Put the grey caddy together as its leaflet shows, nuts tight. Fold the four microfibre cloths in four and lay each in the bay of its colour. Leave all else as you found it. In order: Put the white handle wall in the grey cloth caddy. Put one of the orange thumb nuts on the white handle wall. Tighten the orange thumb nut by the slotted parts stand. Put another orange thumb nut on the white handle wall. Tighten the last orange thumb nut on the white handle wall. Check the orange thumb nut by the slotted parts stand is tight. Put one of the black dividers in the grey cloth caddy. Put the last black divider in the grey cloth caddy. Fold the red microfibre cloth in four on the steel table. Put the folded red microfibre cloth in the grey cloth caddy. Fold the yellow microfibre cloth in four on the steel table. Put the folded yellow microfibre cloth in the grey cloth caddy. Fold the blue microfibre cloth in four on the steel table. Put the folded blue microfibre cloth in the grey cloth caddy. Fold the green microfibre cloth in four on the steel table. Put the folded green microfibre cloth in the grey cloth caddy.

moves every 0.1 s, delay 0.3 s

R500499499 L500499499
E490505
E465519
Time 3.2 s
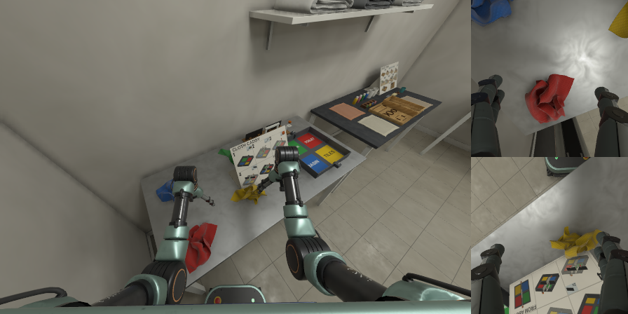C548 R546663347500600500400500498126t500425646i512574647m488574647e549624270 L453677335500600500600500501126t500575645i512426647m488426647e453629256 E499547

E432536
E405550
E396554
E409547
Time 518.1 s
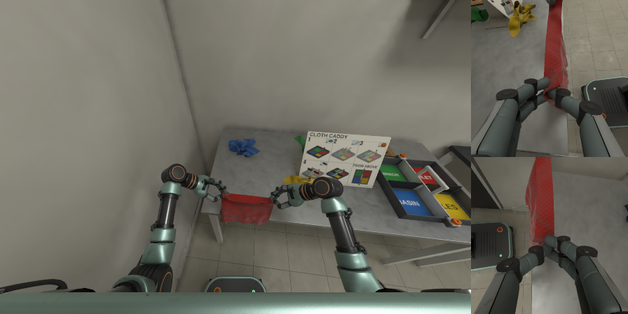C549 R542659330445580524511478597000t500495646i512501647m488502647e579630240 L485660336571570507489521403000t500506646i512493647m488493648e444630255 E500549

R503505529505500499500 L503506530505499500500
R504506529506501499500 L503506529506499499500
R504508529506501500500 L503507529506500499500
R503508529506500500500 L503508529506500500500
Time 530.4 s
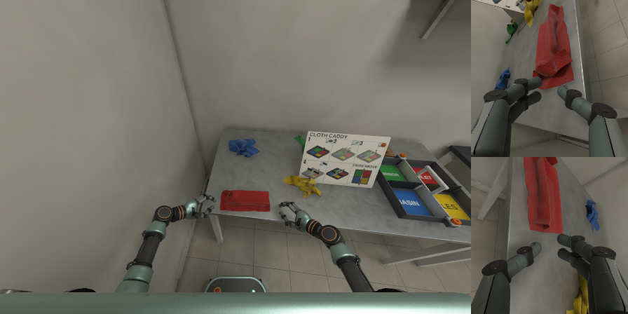C549 R557686326450554567508426566022t500480645i512519646m488519646e586625212 L470686333573550547492575434021t500520645i512481647m488481646e429632230 E500549

hold
hold
B500500495
B500500482
B500500467
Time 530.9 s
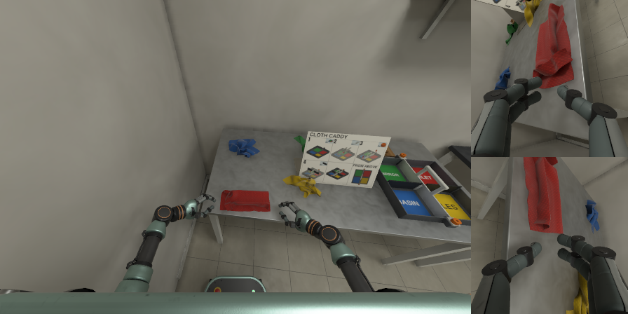C549 R557686326450554567508425566022t500480645i512519646m488519646e586625212 L470686334573550547492575434021t500520645i512481647m488481646e429632231 E500549

B500500459
B500500465
B500500482
hold
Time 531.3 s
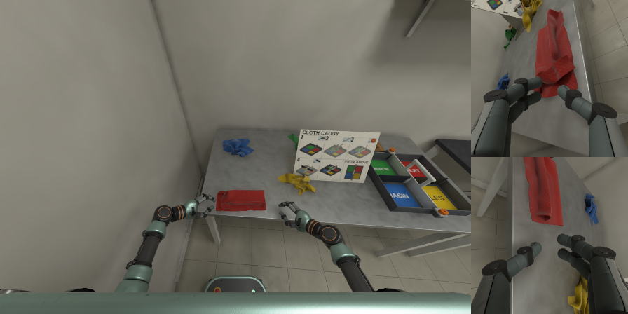C549 R557686326450554567508426566022t500480645i512519646m488519646e587625212 L470686334573550547492575434021t500520645i512481647m488481646e429632231 E500549

hold
hold
hold
hold
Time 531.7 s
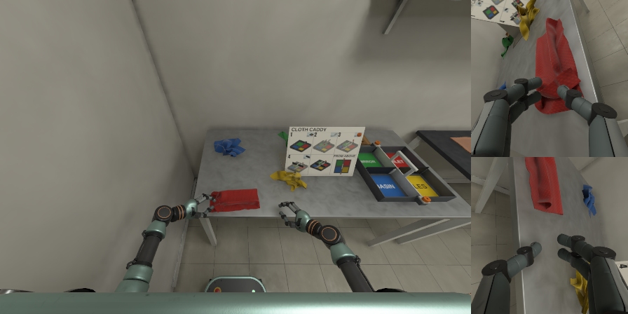C549 R557686326450554567508425566022t500480645i512519646m488519646e586625212 L469686334573550547492575434021t500520645i512481647m488481646e429632231 E500549

L505498500496498501500t500505500i500495500m500496500
L510498502492497502500m500495500
L515497503488496502500i500495500
L518497504486495503500t500502500
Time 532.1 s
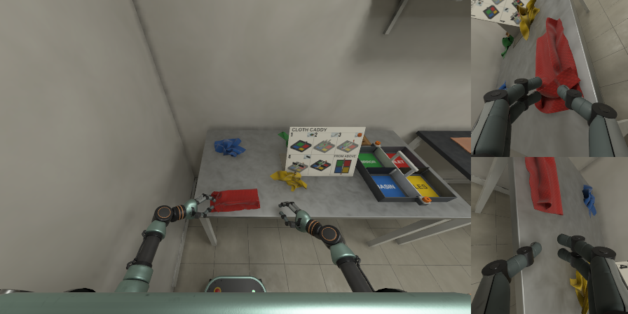C549 R557686326450554567508425566022t500480645i512519646m488519646e586625212 L470686334572551547492573432023t500521645i512481647m488481646e430632231 E500549

L519497504485494503500
L519496505485493503500
L518497504485493503500
L518498505485494503500
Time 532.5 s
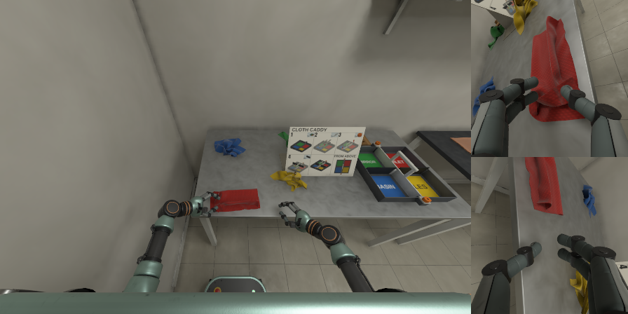C549 R557686326450554567508425566022t500480645i512519646m488519646e586625212 L477686335567561541495559420032t500525645i512476647m488476646e438633233 E500549

L517502505484497502500
L516507505483499501500
L514511504483500501500
L513512503485500501500
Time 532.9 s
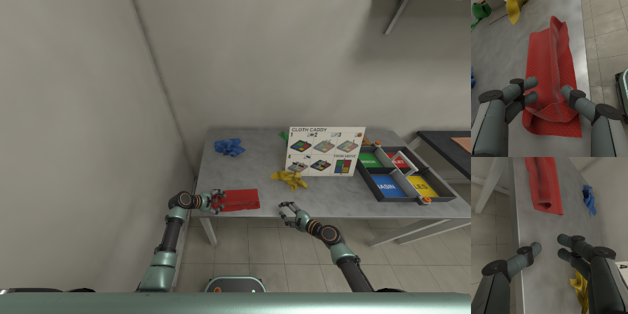C549 R557686326450554567508425566022t500480645i512519646m488519646e586625212 L484686337562572532500540408032t500525645i512476647m488476646e447633240 E500549

L506517501489500501500
L500520500493500501500
L497514499
L498504499499500501500
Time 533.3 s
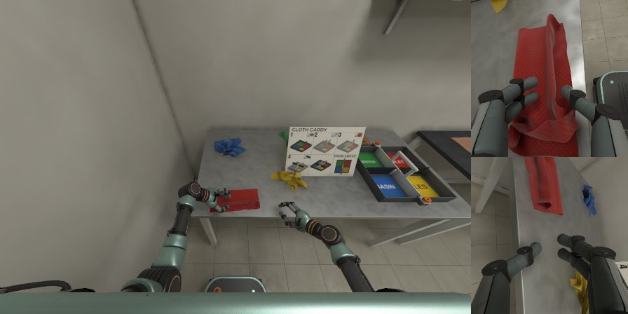C549 R557686326450554567508426566022t500480645i512519646m488519646e586625212 L489692338561578516500520402032t500525645i512476647m488476646e450630251 E500549

hold
L499499499
hold
L495500499500500501500
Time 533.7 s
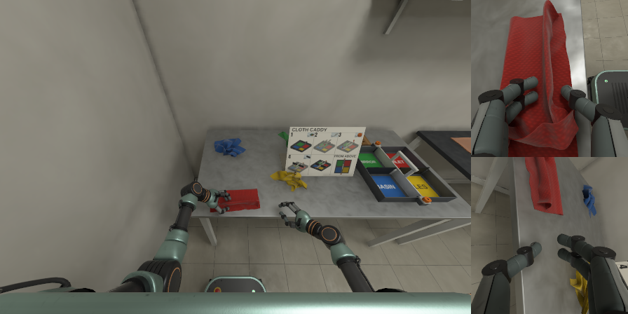C549 R557686326450554567508425566022t500480645i512519646m488519646e586625212 L489696338560579513500517401032t500525645i512476647m488476646e449630253 E500549

L490499499501499502500
L484499499501499503500
L481499499500499504500
L480499499500500504500
L481499498500500504500
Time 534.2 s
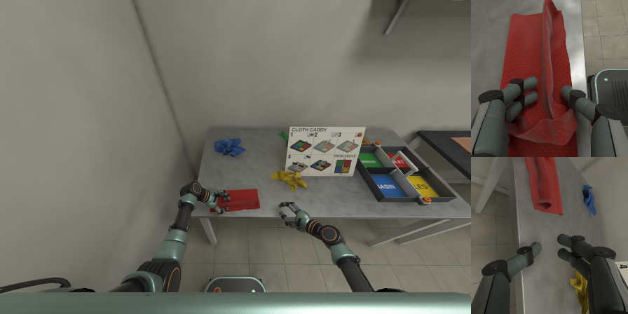C549 R557686326450554567508426566022t500480645i512519646m488519646e586625212 L487696338559580514500517402032t500525645i512476647m488476646e449630253 E500549

L481499498500499504500
L481499499500499505500
L481500498500499505500
L481500498500499505500
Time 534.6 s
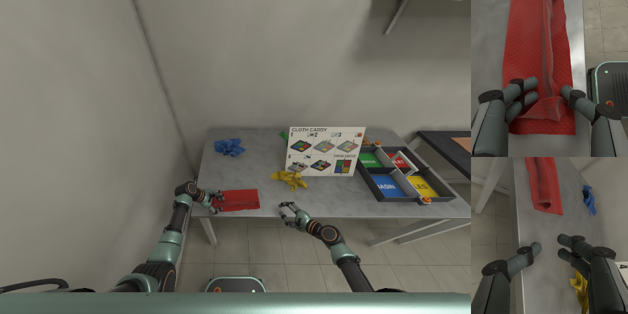C549 R557686326450554567508425566022t500480645i512519646m488519646e586625212 L478696338554583515499518402032t500525645i512476647m488476646e444631251 E500549

L480499498500499504500
L481498498500499504500
L481497498500499504500
L481496498501500503500
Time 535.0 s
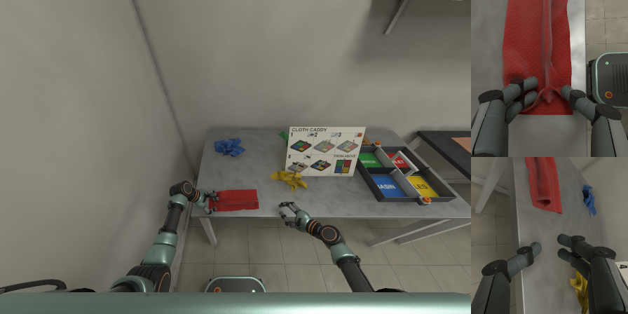C549 R557686326450554567508425566022t500480645i512519646m488519646e586625212 L470696338548587515500517402032t500525645i512476647m488476646e441631250 E500549

L484492498502500501500
L487488497503500500500
L489484497504500498500
L490483497505501497500
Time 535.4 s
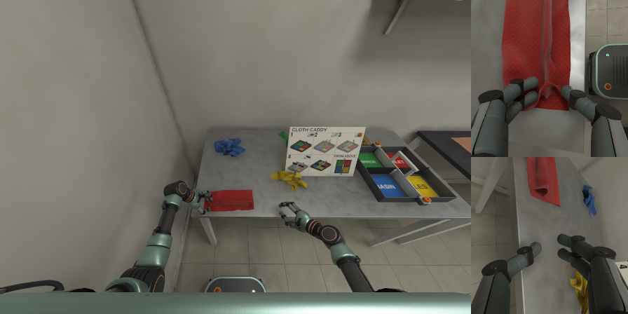C549 R557686326450554567508425566022t500480645i512519646m488519646e586625212 L462695337544589516500518402032t500525645i512476647m488476646e437631249 E500549

L493485498505501497500
L495489498
L497494499502500499500
L499497500
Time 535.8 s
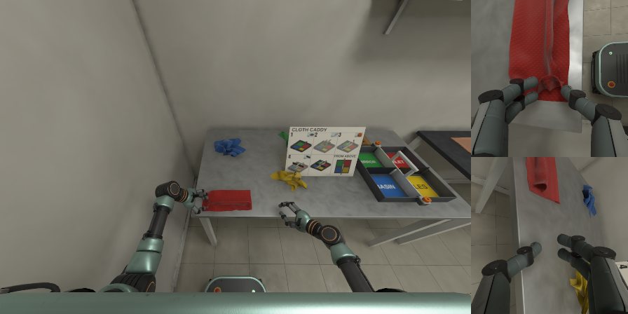C549 R557686326450554567508425566022t500480645i512519646m488519646e586625212 L458689337546586521500524403032t500525645i512476647m488476646e432632245 E500549

hold
hold
R491498503496498501500
R481496507492497502500
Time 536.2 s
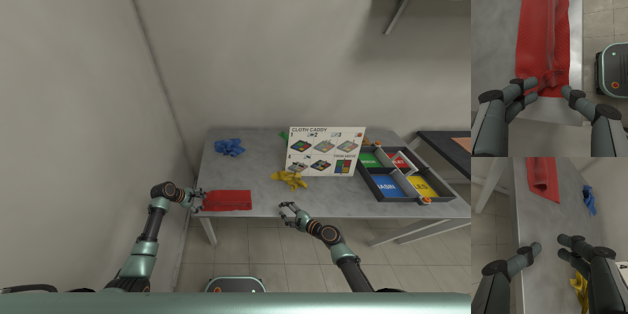C549 R557686326450554567508425566022t500480645i512519646m488519646e586625212 L457687337547585523500526404032t500525645i512476647m488476646e431632244 E500549

R472494512488496503500
R468494514485494504500
R466494515483494504500
R466494514483494504500
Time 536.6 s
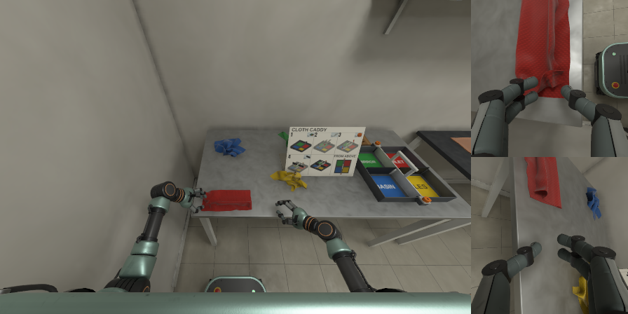C549 R550685328446559560508433573022t500480645i512519646m488519646e582628217 L457687337547585523500526404032t500525645i512476647m488476646e431632244 E500549

R466494514484494504500
R466494514484494504500
R467497513484494504500
R468500512483495504500
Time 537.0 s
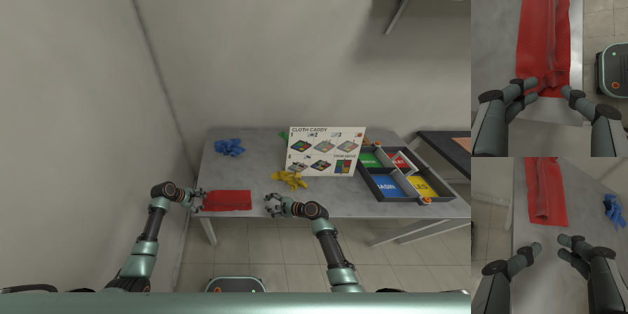C549 R536684334438567540504452587022t500480645i512519646m488519646e572632232 L457687337547585523500526404032t500525645i512476647m488476646e431632244 E500549

R469504510482497503500
R471508508483499502500
R472514506485500502500
R475520504488500502500
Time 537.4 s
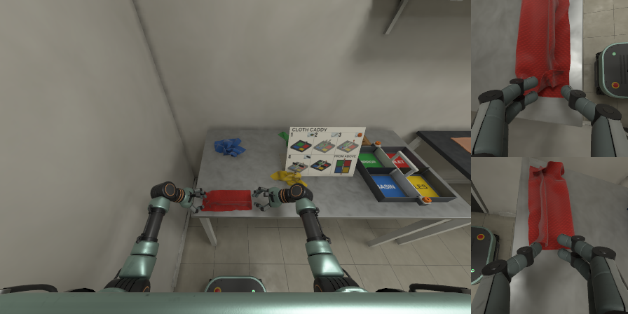C549 R523684339432571519500474597022t500480645i512519646m488519646e562632248 L457687337547585523500526404032t500525645i512476647m488476646e431632243 E500549

R480524502493500501500
R487523501
R494515499
hold
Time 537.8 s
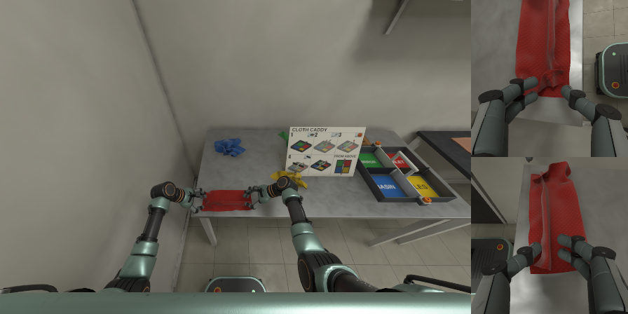C549 R513690340430571507501491600022t500480645i512519646m488519646e556629258 L457687336547585523500526404032t500525645i512476647m488476646e431632243 E500549

hold
hold
hold
hold
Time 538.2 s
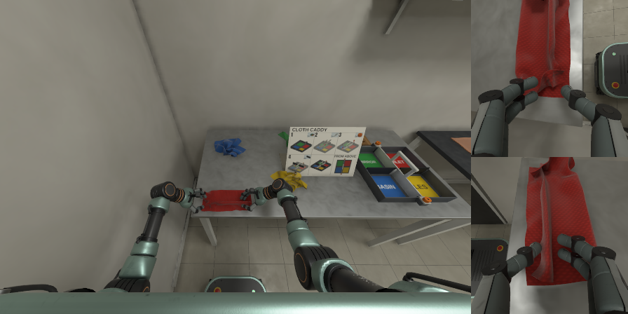C549 R511696341430572507501491600022t500480645i512519646m488519646e554628261 L457687336547585523500526404032t500525645i512476647m488476646e431632243 E500549

R500499500 L500499499
R501499500
hold
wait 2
Rt500505500i500495500m500495500
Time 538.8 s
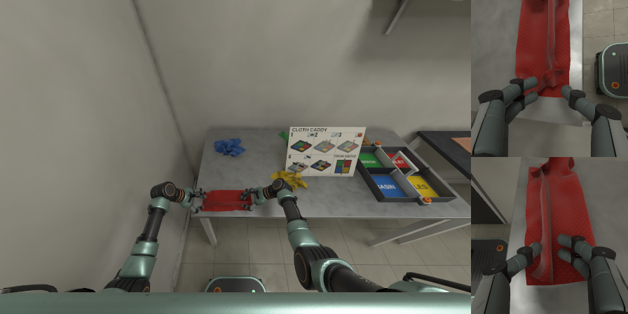C549 R511696341430572507501491600022t500480645i512519646m488519646e554628262 L457687336547585523500526404032t500525645i512476647m488476646e431632243 E500549

hold
Rt500505500
Rt500505500i500495500m500495500
Rt500505500i500495500m500495500
Rt500505500i500495500m500495500
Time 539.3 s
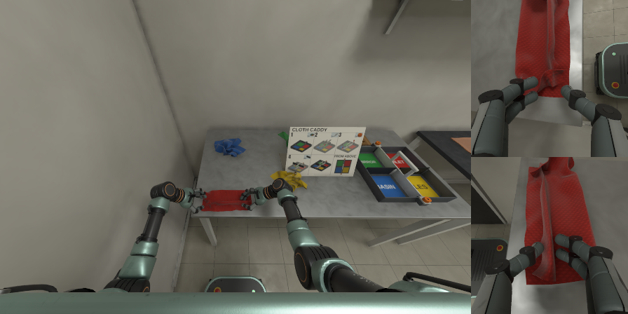C549 R511696341430572507501491600013t500485645i512515646m488515647e554628262 L457687336547585523500526404032t500525645i512476647m488476646e431632243 E500549

Rt500505500i500495500m500495500
Rt500505500i500495500m500495500
Rt500505500i500495500m500495500
Rt500506500i500494500m500494500
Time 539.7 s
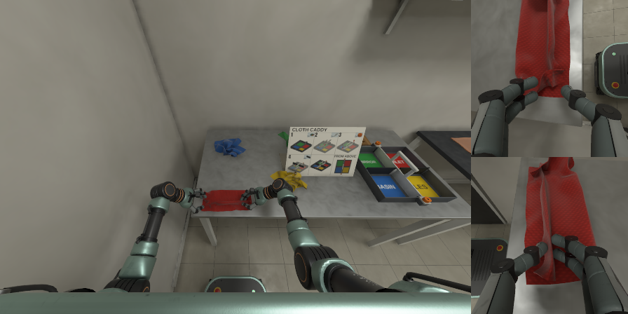C549 R511696341430572507501491600003t500490645i512510647m488510647e554628262 L457687336547585523500526404032t500525645i512476647m488476646e431632243 E500549

Rt500502499i500493499m500493499
Ri500492499m500492499
Rt500508496i500494497m500494497
Rt500516494i500490495m500490495
Rt500522490i500487493m500487493
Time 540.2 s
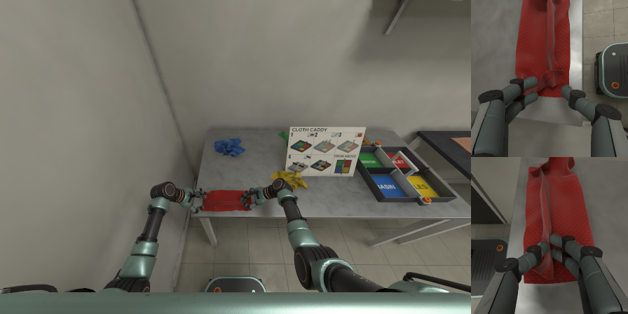C549 R511696341430572507501491600000t500490647i512507648m488507648e554628262 L457687336547585523500526404032t500525645i512476647m488476646e431632243 E500549

Rt500522489i500485492m500485492
hold
hold
R499490502502500500500
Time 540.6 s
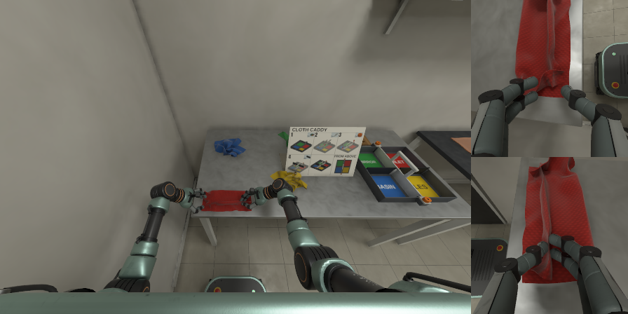C549 R511696341430572507501491600000t500491647i512507648m488507648e554628262 L457687336547585523500526404032t500525645i512476647m488476646e431632243 E500549

R499480506503500500500
R498474511505500500500
R497474516506500500500
R498479525507500500500m500484493
R499485532507500500500
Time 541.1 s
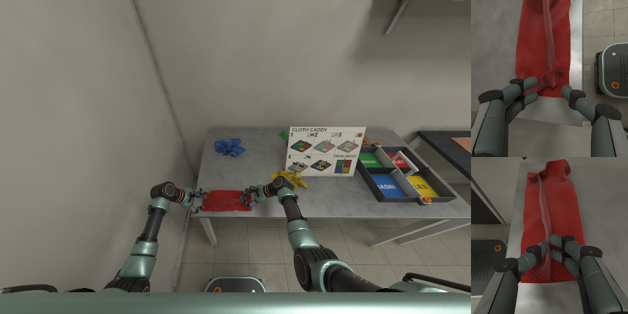C549 R510690343431571510501487599000t500492647i512507648m488508648e554628261 L457687336547585523500526404032t500525645i512476647m488476646e431632243 E500549

R500494535507500500500
R500501534507500500500
R501508532506500500500
R502513529505500500500
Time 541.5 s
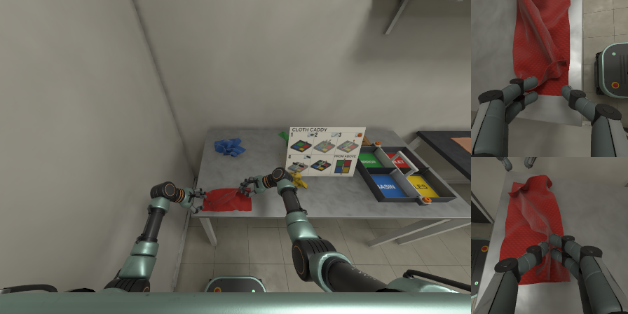C549 R509684356431570516500478598000t500492647i512507648m488508648e553624269 L457687336547585523500526404032t500525645i512476647m488476646e431632243 E500549

R502513523504500500500
R501510519504500500500
R501506511
R501502504
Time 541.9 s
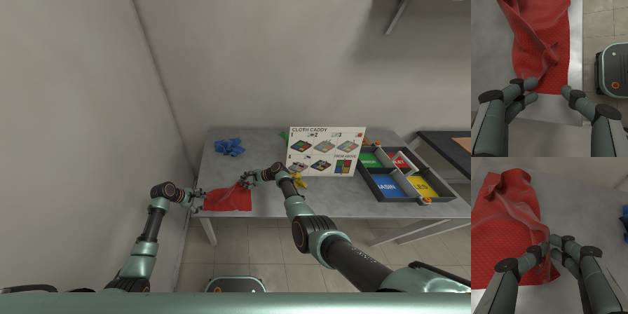C549 R510688367430569520500472596000t500492647i512507648m488508648e554618279 L457687336547585523500526404032t500525645i512476647m488476646e431632243 E500549

hold
hold
hold
hold
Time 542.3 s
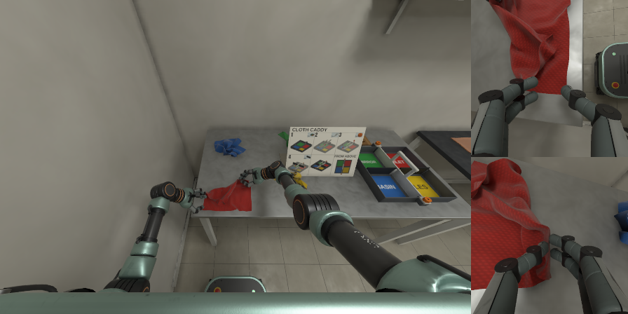C549 R510690372430568522500469595000t500492647i512507648m488508648e555607291 L457687336547585523500526404032t500525645i512476647m488476646e431632243 E500549

R500499497
R500498496
hold
hold
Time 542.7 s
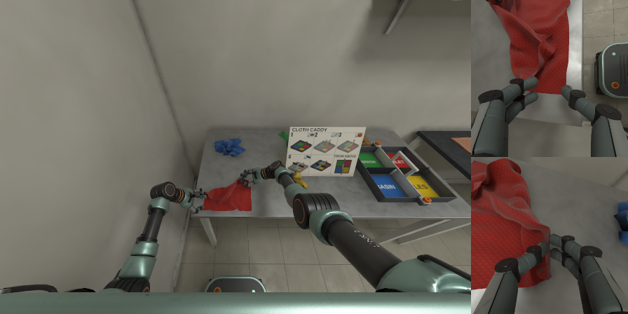C549 R510690371430568522500469595000t500492647i512507648m488508648e555607291 L457687336547585523500526404032t500525645i512476647m488476646e431632243 E500549

hold
hold
Rt500520490i500485493
Rt500512493i500492495m500492495
Rt500496498i500506498m500506498
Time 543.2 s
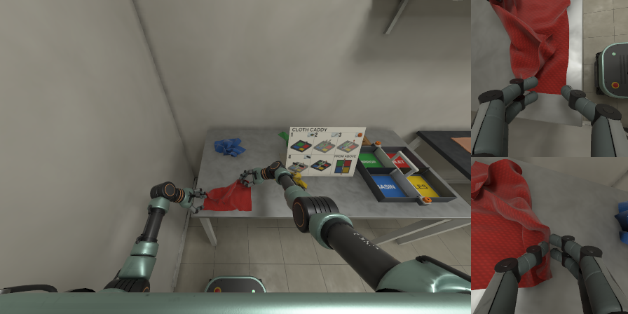C549 R510690371430568522500469595000t500492647i512507648m488508648e555609290 L457687336547585523500526404032t500525645i512476647m488476646e431632243 E500549

Rt500485499i500515499m500515499
Rt500482500i500517500m500517500
Rm500513501
Rt500494500i500506500m500506500
Rt500499500
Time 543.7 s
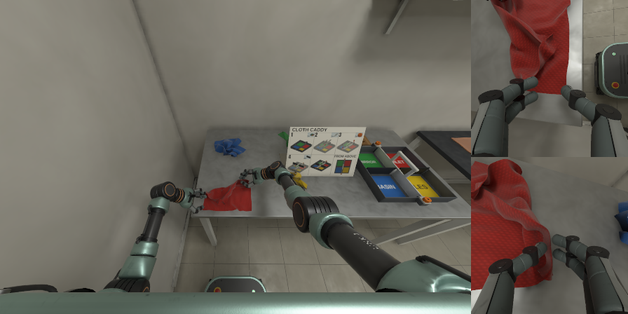C549 R510690371430568522500469595021t500480645i512518646m488518646e555609290 L457687336547585523500526404032t500525645i512476647m488476646e431632243 E500549

hold
hold
R505491496501501499500 L501499503501500500500
R509484495502501498500 L502498508502500500500
R512481489503501497500 L504497512504500500500
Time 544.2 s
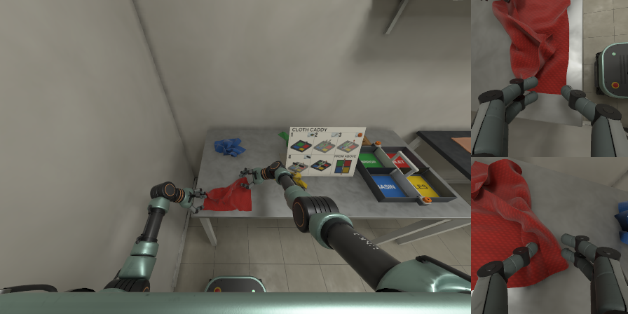C549 R510690371430568522500469595033t500475646i512524646m488524646e555609290 L457687336547585523500526404032t500525645i512476647m488476646e431632243 E500549

R512480485503501497500 L505497516505500500500
R511486476503501497500 L505497518506500500500
R506495467503502496500 L505497520506500500500
R501506460502502496500 L506501519506500500500
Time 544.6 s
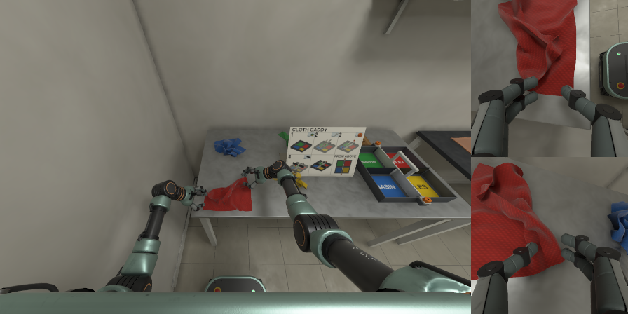C549 R514684368433570525500466594033t500475646i512524646m488524646e556620276 L459686341547584527500531405032t500525645i512476647m488476646e432632246 E500549

R498514463502501497500 L506509513
R498519471502501498500 L506515508
R498522483501500499500 L505515505
R498519493 L504510503
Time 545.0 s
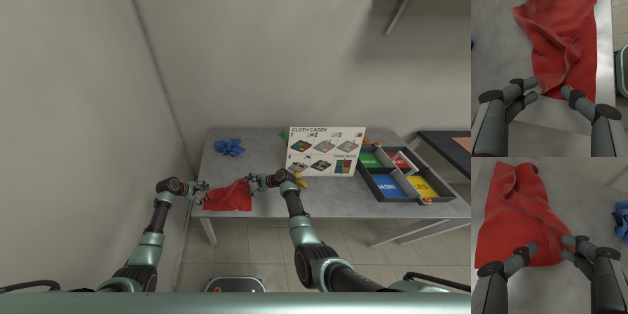C549 R516685354438573529501463593033t500475646i512524646m488524646e554629258 L461688349547582533500537407032t500525645i512476647m488476646e435631251 E500549

R499511498
R500503499 L501501499
hold
hold
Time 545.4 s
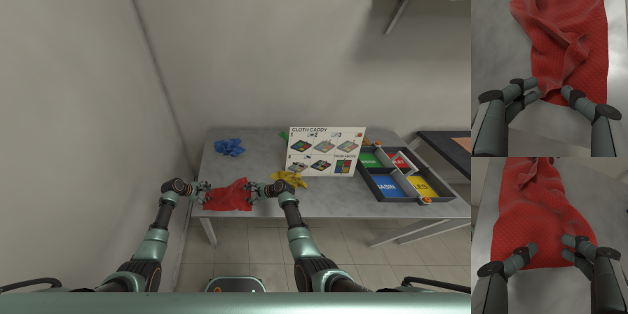C549 R515693350439573530500462593033t500475646i512524646m488524646e553630255 L462692351547582533500537407032t500525645i512476647m488476646e436630253 E500549

hold
hold
R500500500 L500499500
hold
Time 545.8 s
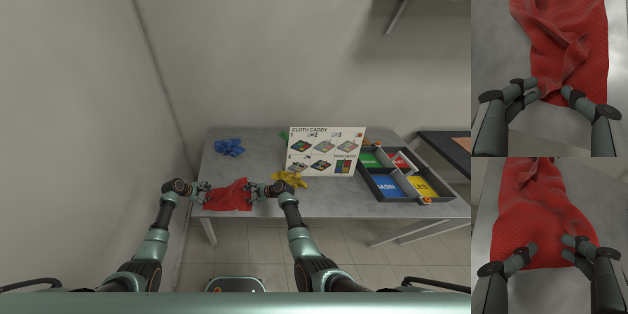C549 R515692350439573530500462593033t500475646i512524646m488524646e553630255 L462692351547582533500537407032t500525645i512476647m488476646e436630253 E500549

R500499500
hold
hold
R501504499 L500504499
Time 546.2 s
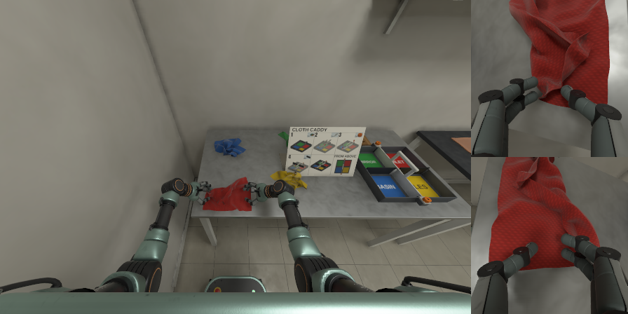C549 R515693350439573530500462593033t500475646i512524646m488524646e553630255 L462692351547582533500537407032t500525645i512476647m488476646e436630253 E500549

R501508499 L500508499
R501510499 L500510499
R500509499499501500500 L500509499
R500505499
L500502499
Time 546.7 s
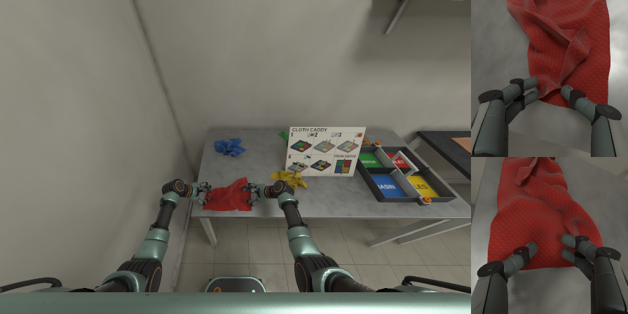C549 R515695350439573530500462593033t500475646i512524646m488524646e554629256 L462695351547582533500537407032t500525645i512476647m488476646e436630253 E500549

hold
Lt500502501
R501501499t500497501 Lt500503501
R503501496 L503501496
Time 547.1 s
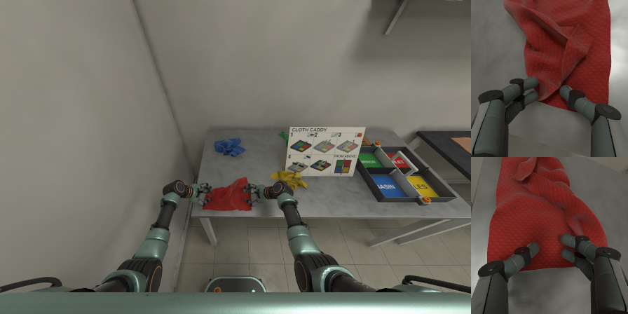C549 R515697350439573530501463593031t500477645i512524646m488524646e554629258 L462697351547582533500537407030t500523645i512476647m488476646e436630255 E500549

R506502492 L505501492t500504501
R509502487 L509502487
R511502483501499500500t500496501 L511502483
R512502482t500495501 L512501481t500506502
R512502483t500494501 L512502481
R511502484 L512502483t500507502
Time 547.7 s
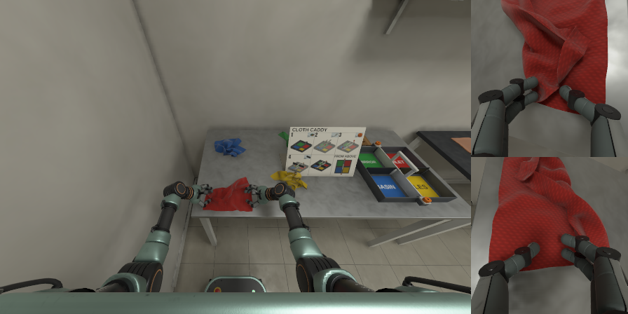C549 R518697347439573530501463593030t500478645i512524646m488524646e556631253 L465697348547582533500537407029t500522644i512476647m488476646e439631250 E500549

R511502484t500493502 L511503483
R512503483 L511503482t500508502
R512503483t500493502 L511503482
R510503484t500492502 L510503484t500509502
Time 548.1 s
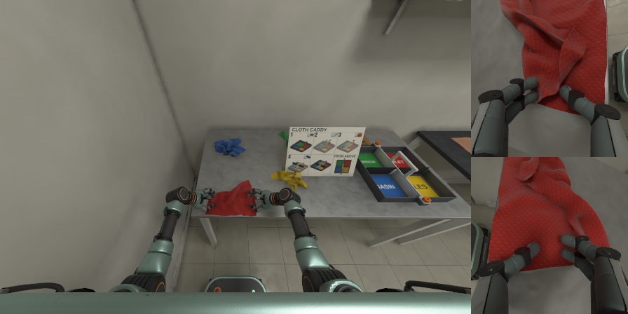C549 R522697342438573530501462592030t500477645i512524646m488524646e559632247 L469697342547582533500538407030t500523645i512476647m488476646e442632244 E500549

R508503488 L508503487
R504503492t500491502 L505503492t500510502
Lt500510503
Lt500510503
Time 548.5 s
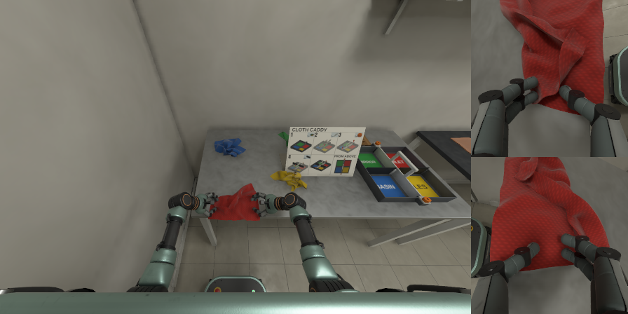C549 R526697337438573530501462592030t500477645i512524646m488524646e562633242 L473697336547582533500538407030t500523645i512476647m488476646e445633239 E500549

Rt500490502 Lt500511503
hold
R501502496500499499500t500489502 L501503496500501500500
R504495492504499499500 L498496492504501499500t500511502
R508488487509499499500 L495489487508502498500t500511502
R511487481513499500500 L491488481513503496500
